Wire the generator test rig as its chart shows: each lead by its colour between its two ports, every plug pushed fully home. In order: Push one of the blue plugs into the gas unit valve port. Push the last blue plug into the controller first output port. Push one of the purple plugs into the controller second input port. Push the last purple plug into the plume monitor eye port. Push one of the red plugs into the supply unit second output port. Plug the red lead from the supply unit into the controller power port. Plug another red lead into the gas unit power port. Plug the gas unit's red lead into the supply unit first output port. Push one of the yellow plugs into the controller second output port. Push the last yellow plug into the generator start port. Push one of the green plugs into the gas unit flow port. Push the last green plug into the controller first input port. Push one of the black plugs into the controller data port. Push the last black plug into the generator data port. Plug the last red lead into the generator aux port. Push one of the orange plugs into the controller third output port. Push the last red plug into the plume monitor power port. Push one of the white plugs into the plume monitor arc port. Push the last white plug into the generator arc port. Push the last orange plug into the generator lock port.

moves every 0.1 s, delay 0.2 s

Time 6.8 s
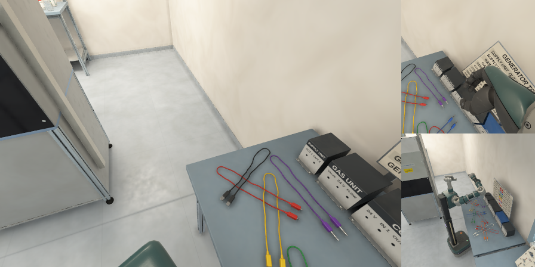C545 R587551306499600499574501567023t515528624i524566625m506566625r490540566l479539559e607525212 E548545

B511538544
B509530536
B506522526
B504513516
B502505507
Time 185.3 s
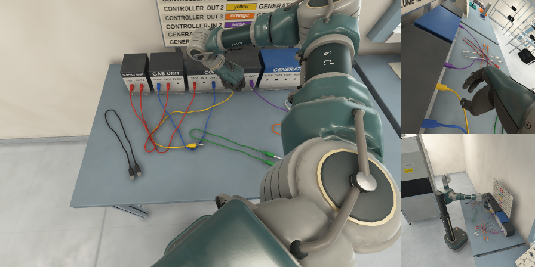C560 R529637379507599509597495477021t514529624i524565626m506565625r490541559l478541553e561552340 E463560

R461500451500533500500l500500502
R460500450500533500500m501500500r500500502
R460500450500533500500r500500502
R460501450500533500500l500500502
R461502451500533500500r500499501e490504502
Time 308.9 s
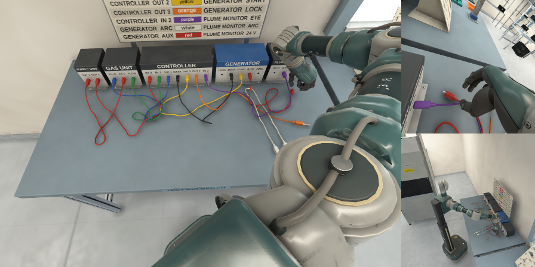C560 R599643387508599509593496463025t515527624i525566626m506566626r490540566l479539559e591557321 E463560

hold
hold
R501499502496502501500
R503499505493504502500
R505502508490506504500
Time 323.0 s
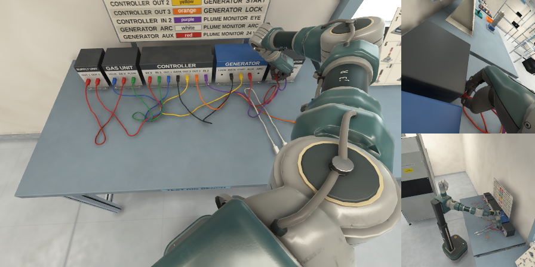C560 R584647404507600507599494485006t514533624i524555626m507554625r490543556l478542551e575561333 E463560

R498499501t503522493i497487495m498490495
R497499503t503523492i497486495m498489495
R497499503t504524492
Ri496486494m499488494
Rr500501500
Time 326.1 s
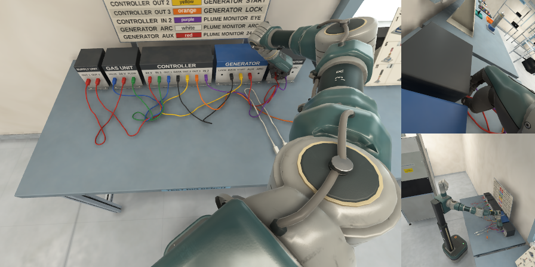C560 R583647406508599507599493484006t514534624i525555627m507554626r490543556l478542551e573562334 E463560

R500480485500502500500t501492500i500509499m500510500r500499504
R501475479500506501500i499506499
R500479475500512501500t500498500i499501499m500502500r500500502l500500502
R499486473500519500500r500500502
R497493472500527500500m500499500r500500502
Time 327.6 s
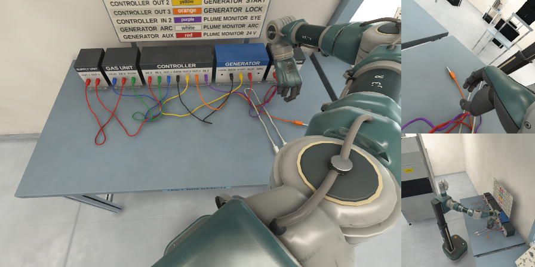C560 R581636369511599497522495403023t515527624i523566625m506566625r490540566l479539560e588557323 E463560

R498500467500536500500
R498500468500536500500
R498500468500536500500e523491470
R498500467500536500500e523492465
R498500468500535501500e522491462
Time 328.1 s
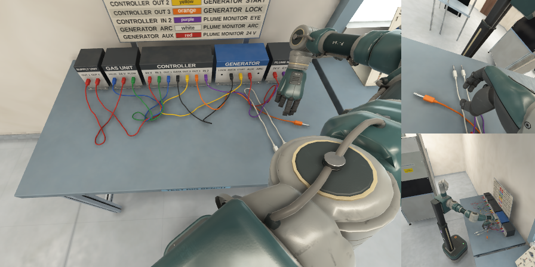C560 R579636352509599491458495409023t515527624i523566625m506566625r490540566l479539560e599552311 E463560

R498505469500534501500e518491464
R498512472500531500500e513491470
R499521478499524500500e507498483
R499527485500517500500
R499524493500509500500
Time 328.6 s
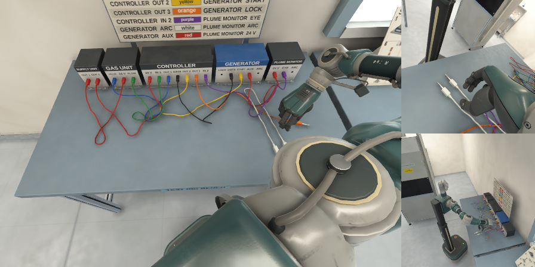C560 R578638336502599487413496450023t515527624i523566625m506566625r490540566l479539560e610547292 E463560

R499516497
R499508499
hold
hold
hold
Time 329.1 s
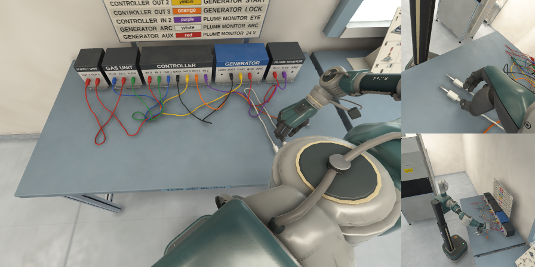C560 R578648332500599486407495465023t515527624i523566625m506566625r490540566l479539560e610548292 E463560

hold
hold
R498500500
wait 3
R501499497500503500500
R502500495501506501500
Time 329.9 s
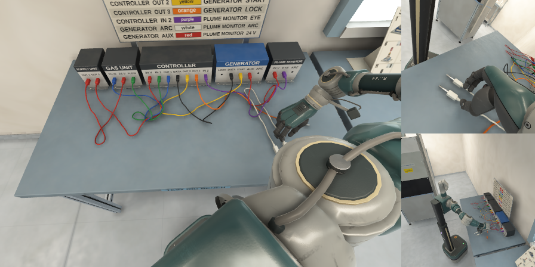C560 R578649332500599486407495465023t515527624i523566625m506566625r490540566l479539560e610548292 E463560

R503504493501507501500
R503509493500507500500
R502514495500505500500
R500516498
R499513499
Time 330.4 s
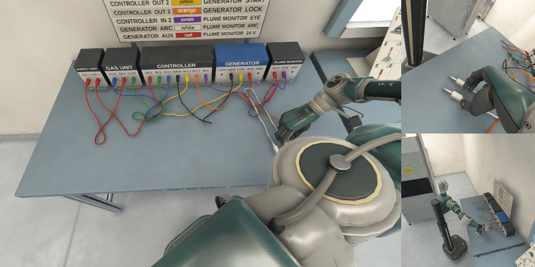C560 R579652330498599487403495475023t515527624i523566625m506566625r490540566l479539560e611547290 E463560

R499508500
R499504499
R499502499
hold
hold
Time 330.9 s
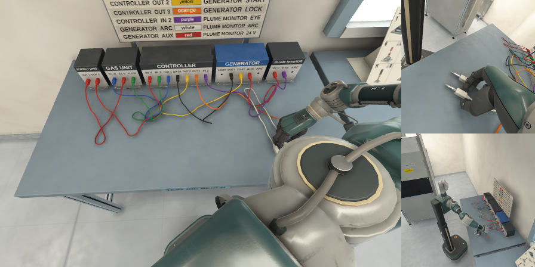C560 R579657330498599487403495476023t515527624i523566625m506566625r490540566l479539560e610549293 E463560

hold
R499500499t500504500i500496500m500495500
R499501499
Ri500496500
Rt500504500i500496500m500495500
Rt500504500i500496500
Rt500504500i500496500m500495500
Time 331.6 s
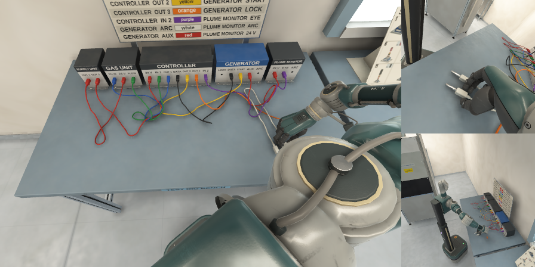C560 R579657330498599488403495476017t515530624i523562625m506561625r490540566l479539560e610549293 E463560

Rt500505500i500495500m500495500
Rt500501500i501500500m500495500
Rt500504499i500499499m500499499
R499500499t501511497i499496498m500497498r500500498l500500498e500504501
R500492499t501517495i498493498m499495497r500500497e502501495
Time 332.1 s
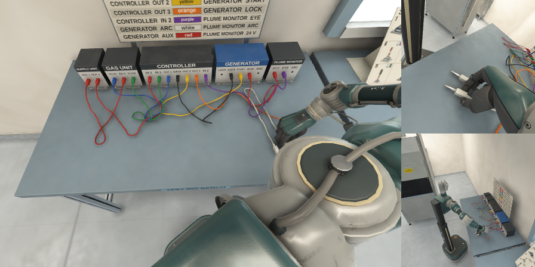C560 R579657330498599488403495476010t515532625i524558626m506555626r490540566l479539560e610549293 E463560

R499480499t502518494i498492498m499493497l501500497e504495489
R499464500500499500500i498491497m499492496r500500497e506491482
R500455502500496500500t502517494r500500497l501501497
R503459506500490500500
R504471511499482500500r500500497l500500498
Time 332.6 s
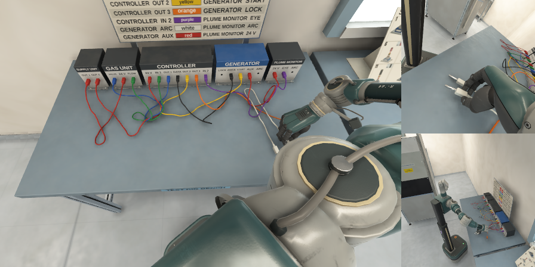C560 R579649330498599488403495475007t515535624i523558626m506556625r490540563l479539557e611547287 E463560

R505485517499475500500l500500498
R507495521499470500500r500501497l500500498
R508499522500467499500
R508500522500466499500l500501498
R508500521500466499500
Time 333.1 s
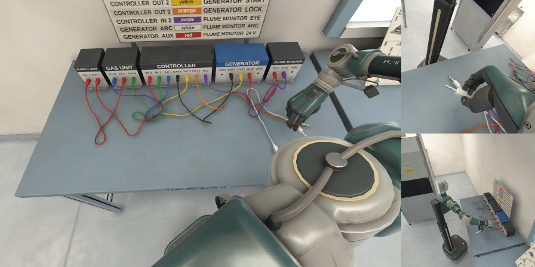C560 R583636337502599487419494442007t515535624i523558625m506556625r490540559l479540554e609546293 E463560

R508500521500466499500r499501499
R508499522500466499500
R508499522500466499500
R509500521500466499500r500501499l500501499
R509500520500466499500
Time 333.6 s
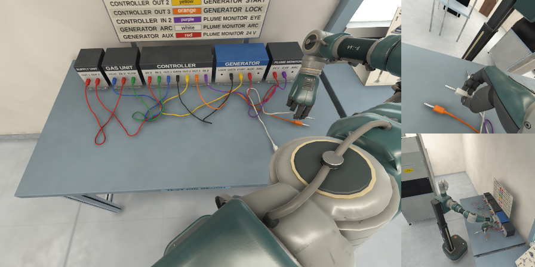C560 R588636349509599491469495405007t515535624i523558625m506556625r490542557l479541552e601551308 E463560

R509499520500466500500
R510499521500466500500
R510500521501466499500
R509500520501466499500
R509499520500465499500
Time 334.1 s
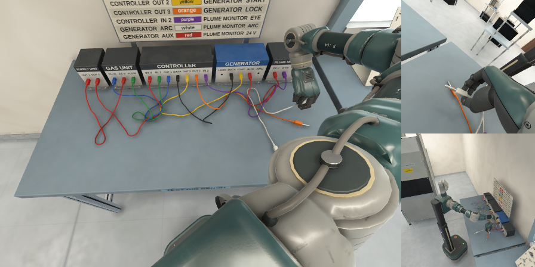C560 R593636361512599498530494405007t515535624i523558625m506556625r490542556l478542551e596554315 E463560

R510499521501465499500
R510500520501466500500
R510500520500466500500
R510502520501466500500
R510505520501466500500
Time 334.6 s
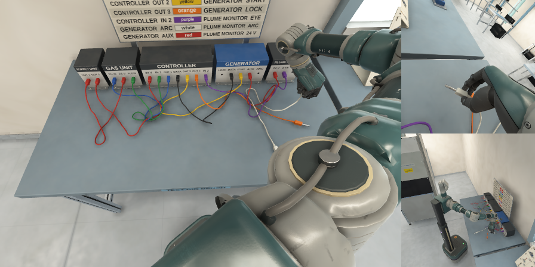C560 R599636373511599506581495441007t515535624i523558625m506556625r490542556l478542551e597554314 E463560

R509509518501469499500
R508512515501474499500
R505511510501482500500
R503507506500489500500
R502503501500494500500
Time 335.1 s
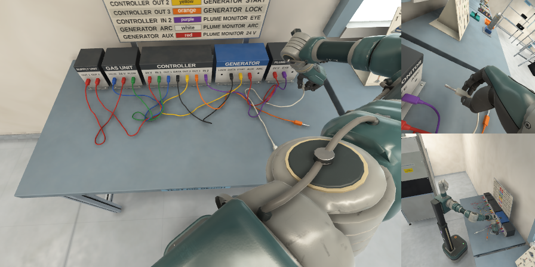C560 R603640384506599511600494494007t515535624i523558625m506555625r490542556l478542551e599552311 E463560

hold
hold
R499499499
R499499500
R499499503501501500500
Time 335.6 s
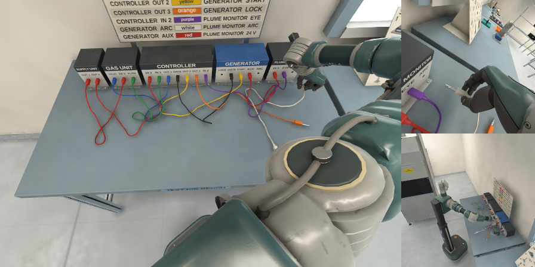C560 R604642386505599512600494505007t515535624i523558625m506555625r490542556l478542551e600552311 E463560

R499499508502502500500
R499499516502503501500
R498500523502503501500
R498504523
R498507518
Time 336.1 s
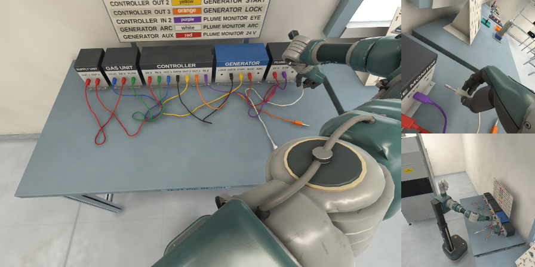C560 R604642390505599514600495502007t515535624i523558625m506555625r490542556l478542551e598553313 E463560

R499508509
R499509502
R499506500
R500502501
R500500503
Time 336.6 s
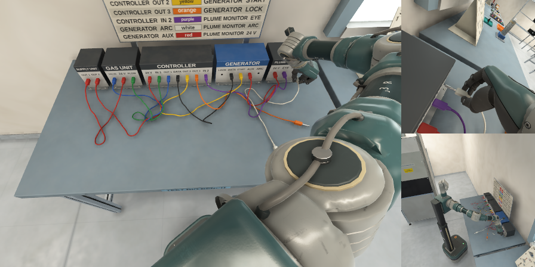C560 R604646398504599515600495501007t515535624i523558625m506556625r490542556l478542551e592558319 E463560

R499500504
R499499503
R499499502
hold
hold
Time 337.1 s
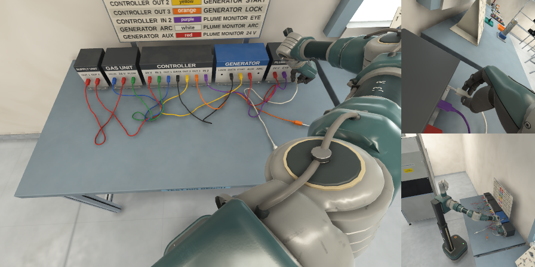C560 R604647400505599515600495501007t515535624i523558625m506555625r490542556l478542551e590559321 E463560

hold
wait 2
R500498498
hold
R500498498
hold
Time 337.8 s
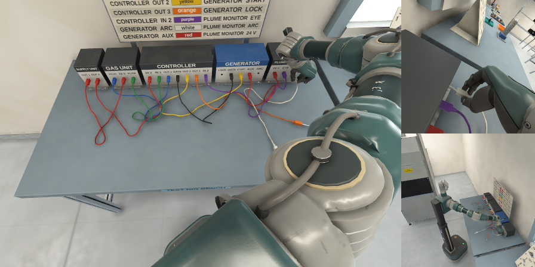C560 R604647401505599515600495501007t515535624i523558625m506555625r490542556l478542551e590559321 E463560

hold
R500499503t502519493i498489496m500491496r500501500
R499499507
R497499509t502520493
R496499510
R496499512501500500500
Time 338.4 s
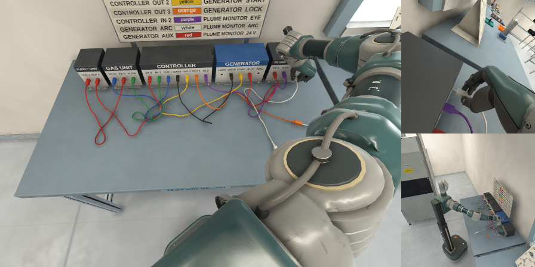C560 R604647403505599514600495501007t515535624i523558625m506556625r490543556l478542551e589560322 E463560

R495498512
R495499515
R496500516
R496499511
R496498507
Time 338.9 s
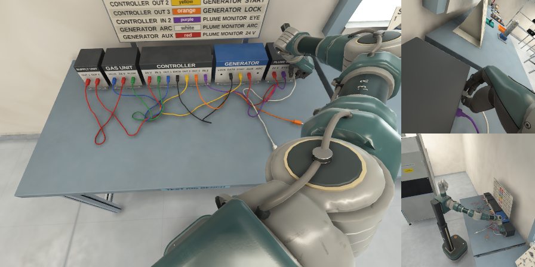C560 R603647408505599514600495500007t514535624i523558625m506555625r490543556l478542551e584563326 E463560

R497499502
R499499497
R499499497
R498499498
R497499499
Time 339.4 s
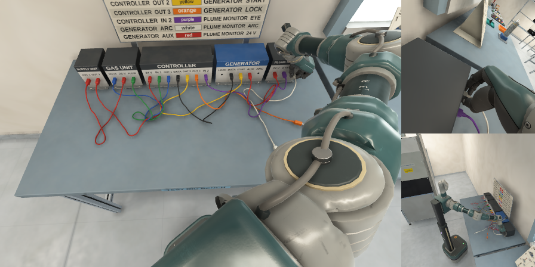C560 R604647407505599515600495500007t515535624i523558625m506555625r490543556l478542551e585563325 E463560

hold
Rm499490496
Rt501514495i499493497m500495497r500499502l500499501
R498498499500500500500t501502498i500501499m500504499r500498506l501499503
R498494496t500494500i500507500m500510500r500498505l501497506
R499489492t500493500i500507500m500510500r500498507l501498507
R500481486500502500500t500492501i500506500
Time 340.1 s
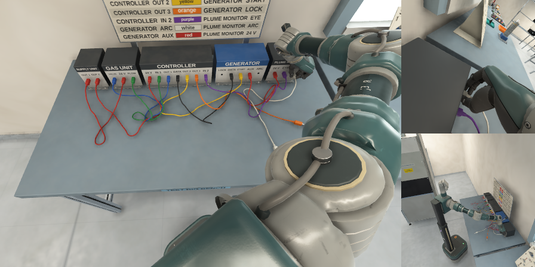C560 R603647407505599515600495500009t515535624i524560625m506558625r490541560l478541553e586562325 E463560

R499475480500505500500t500496501i500502500r500500504
R496478476500511500500t500499500r500500502l500500501
R492485474500518500500l500500501
R488493473500525500500m500499501
R485498471499531500500
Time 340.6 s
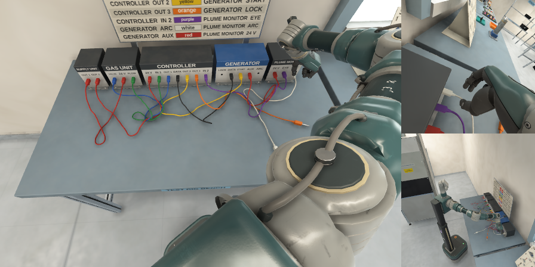C560 R602637398507599515599495488024t515527624i523566625m506566625r490540566l479539559e592557320 E463560

R484500469499534501500
R484500468499535501500
R485500467499535500500
R484500468499534500500
R484500468499534501500
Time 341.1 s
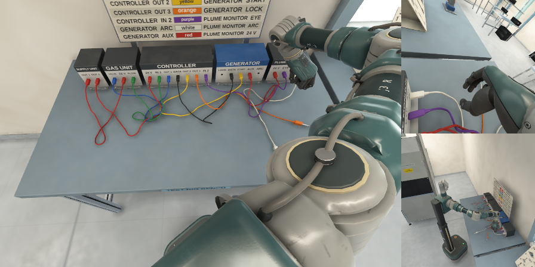C560 R595636382513599508576495436023t515528624i523566625m506566626r490540566l479539560e590558321 E463560

R485500468499535501500
R485500468500535501500
R485500469500535501500
R485500468499535501500
R485501468499535501500
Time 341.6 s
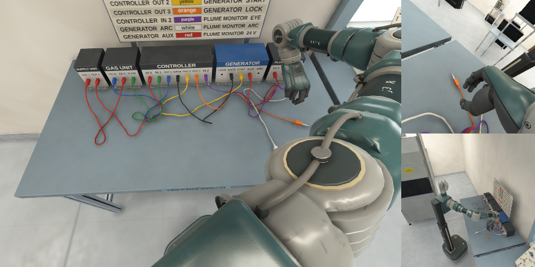C560 R586636366515599499524496403023t515528624i523566625m506566626r490540566l479539560e592558320 E463560

R485500468500535501500
R485500468500535501500
R485500468500535502500e517486478
R486500468500535502500e518486474
R486500468500535501500
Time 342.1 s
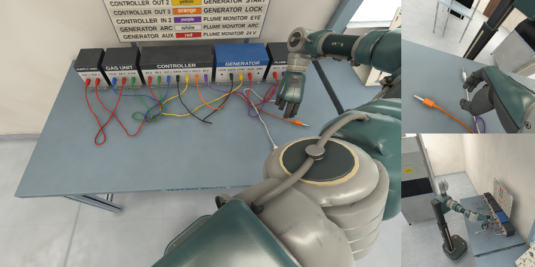C560 R578636349511599490461495408023t515528624i523566625m506566626r490540566l479539560e599551312 E463560

R485501468500535501500
R486506470500533501500
R488512473500530501500
R491521479500523501500
R494528486501515501500
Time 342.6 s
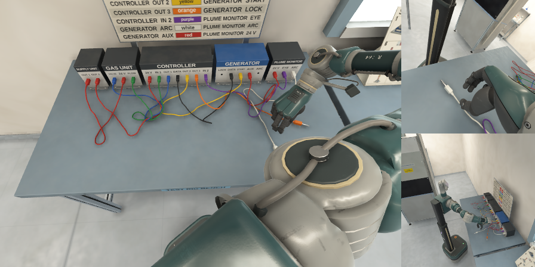C560 R570637333503599486415495447023t515528624i523566625m506566626r490540566l479539560e607542297 E463560

R496524493501508500500
R498516497
R499507499500501500500
hold
hold
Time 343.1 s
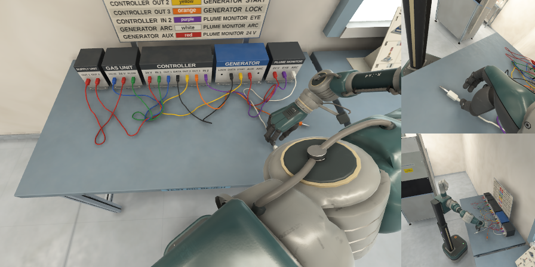C560 R568648328500599486407495465023t515528624i523566625m506566626r490540566l479539560e608541296 E463560

hold
hold
hold
R499500500
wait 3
R500500497500503500500e502504497
R501501495500506500500
R503504492500507500500
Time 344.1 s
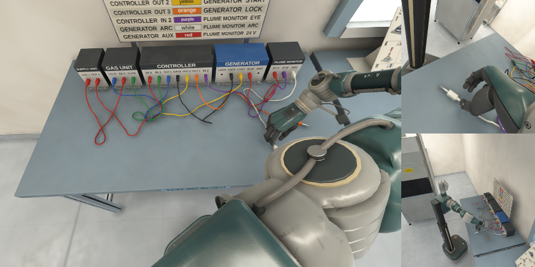C560 R568649328499599486406495465023t515528624i523566625m506566626r490540566l479539560e608542296 E463560

R504509492500508500500
R502514495501506500500
R500516498
R499514499
R499509499
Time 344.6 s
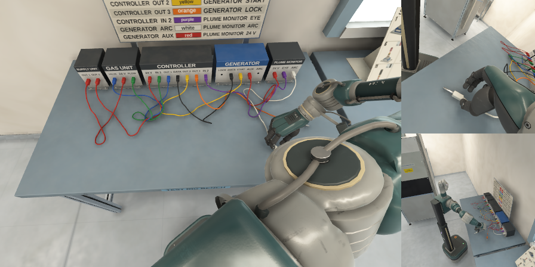C560 R570653326498599487403495476023t515528624i523566625m506566626r490540566l479539560e608542294 E463560

R499505499500500500500
R499502500
hold
Rm500501500
hold
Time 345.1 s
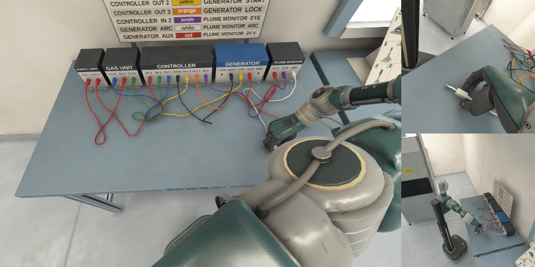C560 R570657326498599487403495477023t515528624i523566625m506565626r490540566l479539560e608545297 E463560

Rt499500501
Rt499501501i500497500m500497500
Rt499504500i500495500m500495500
Rt499505500m500494500
Rt499506500i500495500m500494500
Rt500505500i500495500m500494500
Rt500505500i500495500m500494500
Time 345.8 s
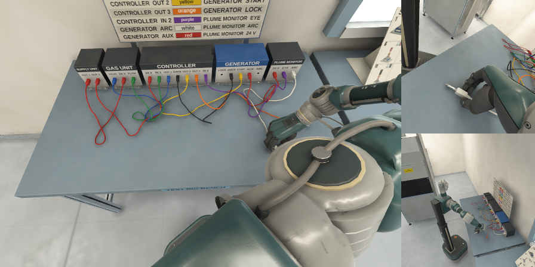C560 R570657326498599487403495477015t515531625i523561625m506561626r490540566l479539560e607545297 E463560

Rt500501500i500499500m500494500
Rt500506498i500498499m500498499
Rt501513496i499495498m500497498r500500498l500500498
Rt502520493i499492497m499494496r500500497l501500497
R499499499i498491497m499493496
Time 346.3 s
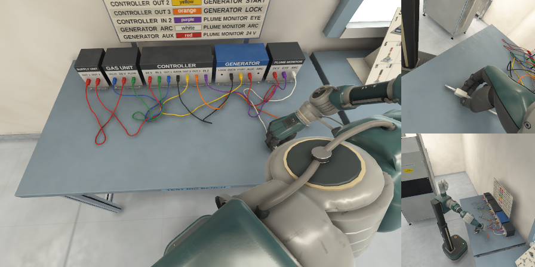C560 R570657326498599487403495477009t515533625i524558626m506556626r490540566l479539560e608545297 E463560

R499492499t502518494m499492496r500500497l501501497
R499482499r500500497
R499465500500499500500l500500498
R499451501500496500500r500500497l500500498e506482478
R499449506500490500500e504487483
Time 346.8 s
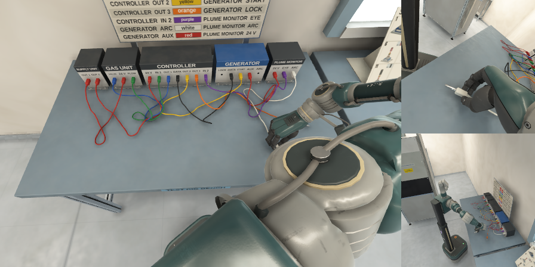C560 R570652326498599487403495476007t515535624i523559626m506556625r490540561l479540555e608543295 E463560

R498457511499483500500r500500497l500501498
R498473517499476499500
R497488521499470499500
R496496523499467500500r499501499l500501498
R496499522500467500500
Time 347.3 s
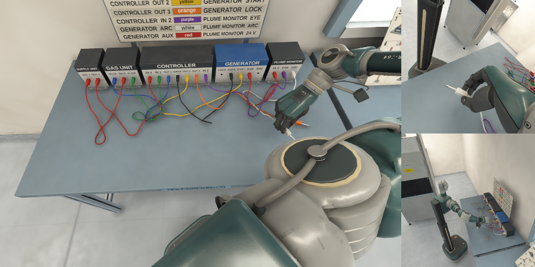C560 R570631332502599487414495449007t515535624i523559626m506556625r491540558l479541553e609537290 E463560

R497500522500467500500
R497499522500466499500r500501499
R497499522500466499500
R497500521500467499500
R497500521500467499500r500502499
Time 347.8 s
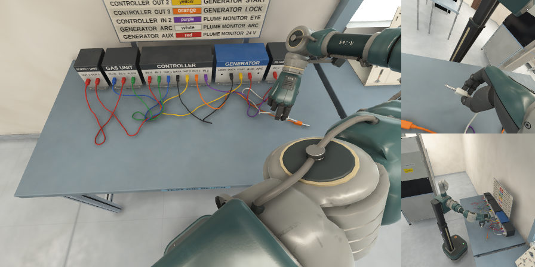C560 R569630344509599490460495408007t515535624i523559626m506556625r490541557l478541551e602547307 E463560

R497500521500466499500
R497499521500466500500
R498499521501467500500
R498499521501467499500
R498500521500466499500
